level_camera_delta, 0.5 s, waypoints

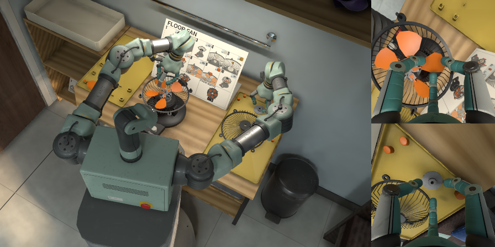R 428 1337 985, 0 100 0, 94 0 -34, 50, tips 0 -33 147, 29 16 146, -28 16 147. L -43 1236 1025, -35 93 -13, -56 -9 82, 36, tips 0 26 146, 23 -13 146, -22 -13 146. Base. Camera 2167, 4 84 54, 100 -5 0

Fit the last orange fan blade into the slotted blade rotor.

R500500500500500500501t500499500i500500500m499500500 L502494501500500500506t500503501i502497500m497498501
